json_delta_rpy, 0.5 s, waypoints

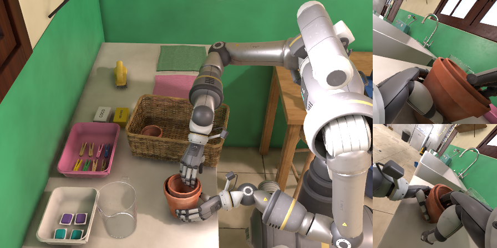R 499 98 90, -5 12 -99, 36 93 10, 60, tips 12 4 104, 17 79 105, 3 74 105, -10 75 102, -21 72 92. L 535 166 50, 90 -39 -21, -40 -92 -2, 81, tips 10 16 101, 20 -87 103, 5 -85 105, -10 -85 103, -23 -84 88. Camera 506 969 1077, 2 -76 -65, -100 -4 0

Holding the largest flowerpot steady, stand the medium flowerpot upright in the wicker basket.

{"right": {"position": {"x": -5.1, "y": -8.2, "z": 14.9}, "rotation": {"roll": 0.1, "pitch": 0.5, "yaw": 0.4}, "grip": 0.53, "thumb": {"thumb_x": 0.2, "thumb_y": -0.2, "thumb_z": 0.0}, "index": {"index_x": 1.9, "index_y": -33.9, "index_z": -4.6}, "middle": {"middle_x": 0.0, "middle_y": -0.2, "middle_z": 0.0}, "ring": {"ring_x": 0.0, "ring_y": 0.1, "ring_z": 0.0}, "little": {"little_x": -6.2, "little_y": -5.4, "little_z": 1.1}}, "left": {"position": {"x": 3.6, "y": 8.7, "z": -1.7}, "rotation": {"roll": -0.9, "pitch": 0.5, "yaw": 0.6}, "grip": 0.92, "thumb": {"thumb_x": 3.2, "thumb_y": -34.7, "thumb_z": 4.0}, "index": {"index_x": -2.5, "index_y": 13.9, "index_z": 2.6}, "middle": {"middle_x": -1.2, "middle_y": 12.0, "middle_z": 0.2}, "ring": {"ring_x": -0.4, "ring_y": 3.8, "ring_z": 0.7}, "little": {"little_x": -0.3, "little_y": -0.9, "little_z": -1.0}}}
